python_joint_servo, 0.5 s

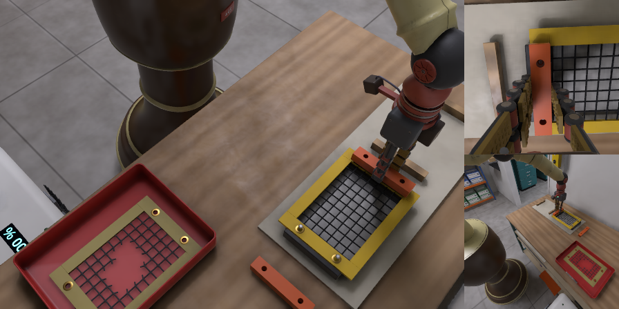R joints 21 43 35 49 0 52 -10, 721 -266 862, 0 0 -100, -19 -98 0, 23. Torso joints 262. Base. Camera 720 -803 1580, -29 47 -83, 85 53 0
arm.servo_j([0.368, 0.754, 0.609, 0.857, -0.004, 0.916, -0.170])
arm.gripper.move(0.023)
torso.move(0.262)
base.move(0.000, 0.000, 0.000)

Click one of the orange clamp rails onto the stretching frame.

arm.servo_j([0.368, 0.784, 0.606, 0.841, -0.004, 0.908, -0.170])
arm.gripper.move(0.000)
